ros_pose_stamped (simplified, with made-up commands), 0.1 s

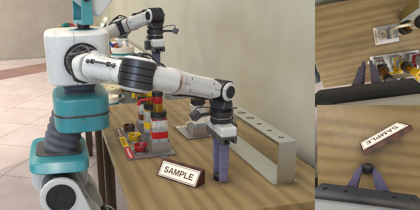R 419 -414 835, 0 0 -100, 1 100 0, 38. L 368 180 1023, 0 0 -100, 0 -100 0, 16. Base. Camera -25 -1520 1364, 22 94 -25, 97 -23 -3
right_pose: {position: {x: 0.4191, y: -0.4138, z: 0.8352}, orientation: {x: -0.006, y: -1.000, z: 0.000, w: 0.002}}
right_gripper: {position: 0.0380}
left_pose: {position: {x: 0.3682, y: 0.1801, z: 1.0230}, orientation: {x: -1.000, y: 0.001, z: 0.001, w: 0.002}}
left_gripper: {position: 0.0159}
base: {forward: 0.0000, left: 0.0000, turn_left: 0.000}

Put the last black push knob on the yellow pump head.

right_pose: {position: {x: 0.4188, y: -0.4097, z: 0.8462}, orientation: {x: -0.006, y: -1.000, z: 0.000, w: 0.002}}
right_gripper: {position: 0.0283}
left_pose: {position: {x: 0.3680, y: 0.1800, z: 1.0229}, orientation: {x: -1.000, y: 0.001, z: 0.001, w: 0.002}}
base: {forward: -0.0001, left: 0.0000, turn_left: 0.000}
